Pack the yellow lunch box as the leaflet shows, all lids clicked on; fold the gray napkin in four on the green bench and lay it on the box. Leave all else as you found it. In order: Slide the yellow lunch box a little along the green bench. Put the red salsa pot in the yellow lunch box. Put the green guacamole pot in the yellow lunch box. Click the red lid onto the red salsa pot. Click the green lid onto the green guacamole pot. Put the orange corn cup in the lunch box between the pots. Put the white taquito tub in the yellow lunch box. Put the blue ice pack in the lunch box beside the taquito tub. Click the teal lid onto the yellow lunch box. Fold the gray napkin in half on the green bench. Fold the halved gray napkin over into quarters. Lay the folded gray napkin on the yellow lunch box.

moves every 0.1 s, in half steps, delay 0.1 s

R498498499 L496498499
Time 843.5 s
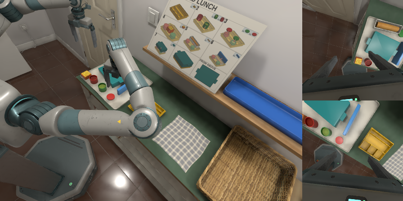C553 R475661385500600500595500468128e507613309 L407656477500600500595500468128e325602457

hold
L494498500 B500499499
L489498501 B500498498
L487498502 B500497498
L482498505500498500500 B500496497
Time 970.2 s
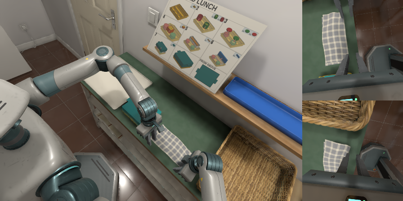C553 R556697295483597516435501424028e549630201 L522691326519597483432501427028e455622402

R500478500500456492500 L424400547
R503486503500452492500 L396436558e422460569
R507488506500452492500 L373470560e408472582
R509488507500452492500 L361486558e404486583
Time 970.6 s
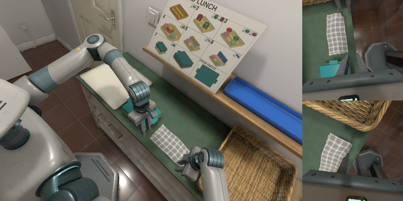C553 R556694295484598512455504411028e550628203 L511676333518597483432500427028e446612409

R510488507500452492500 L354494554e398490581
R510490507500450492500 L351498549
R512490508500450492500 L349500549
R514490508500452492500 L351500547
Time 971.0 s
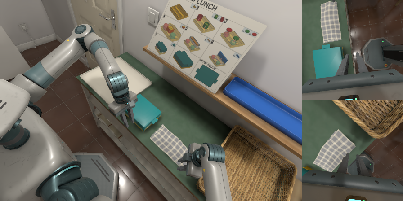C553 R558692296485599508481505402028e551626207 L489675342519597483432501427028e430609422

R516490511501452490500 L363500544
R518490511501452490500 L379500536
R520490512501452490500e510484530 L414502525
R521490512500452492500e510478532
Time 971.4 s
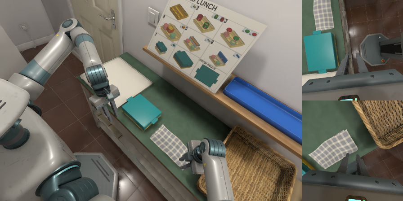C553 R561691298488599505507506400028e553624210 L468675349519597483432501427028e413609432

R523492515500452492500 L477500506
R523492515500450492500
R523492515500450492500
R525492515501452490500
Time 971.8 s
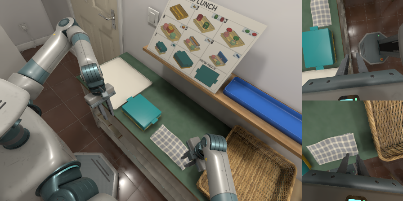C553 R565690300492600502534505406028e554622214 L464675350518597483432500427028e408610434

R527492516501452490500
R526492518501452490500
R528492518500452492500
R528494518500452492500
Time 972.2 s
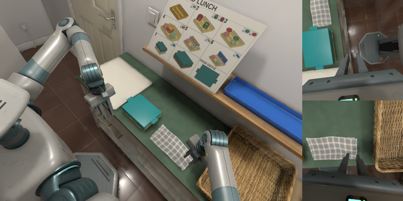C553 R569689303496600501558503419028e556621218 L464675350518597483432500427028e408610434

R521496514500464494500
R512496510501478496500
hold
hold
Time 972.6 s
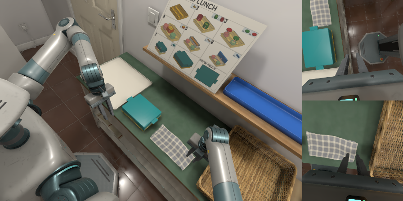C553 R573689305499600501572502431028e556620221 L464675350518597483432500427028e408610434

hold
hold
R505524491501506498514e499504496
R513552485501512498500
R513572483500514500500
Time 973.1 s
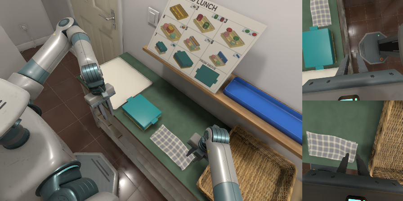C553 R573689305499600501572502431042e556620221 L464675350518597483432500427028e408610434

R508576488500514500500
R504562495
R499546498
R499530498
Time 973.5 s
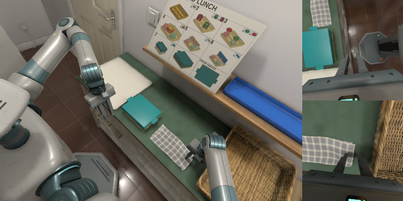C553 R575701303499600501567501426042e557624219 L464675350518597483432500427028e408610434

R498518499
R498510499
hold
hold
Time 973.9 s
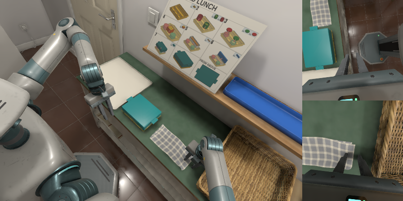C553 R575705303499600501567501425042e557625219 L464675350518597483432500427028e408610434

R493504504
R489504509
R486504513500500500500
R486506513501500502500
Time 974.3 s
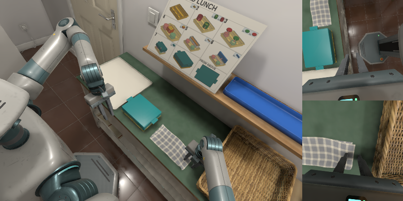C553 R575705303499600502567502425041e557625220 L464675350518597483432500427028e408610434

R487506509
hold
hold
hold
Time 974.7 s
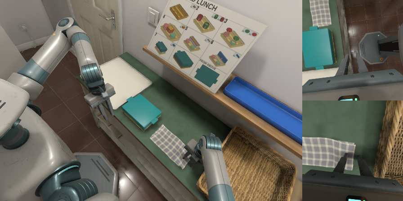C553 R573705305498600503567503425041e557625220 L464675350518597483432500427028e408610434

hold
hold
hold
hold
R492504506499500498500
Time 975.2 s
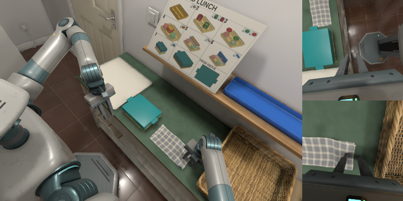C553 R573705305498600503567503425041e557626220 L464675350518597483432500427028e408610434

R487504509497500497500
R484504512498500499500
R486506513
R489506509
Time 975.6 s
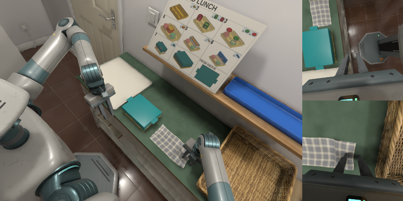C553 R572705306499600502566502425041e558625222 L464675350518597483432500427028e408610434

hold
hold
hold
hold
R490506506500500500495
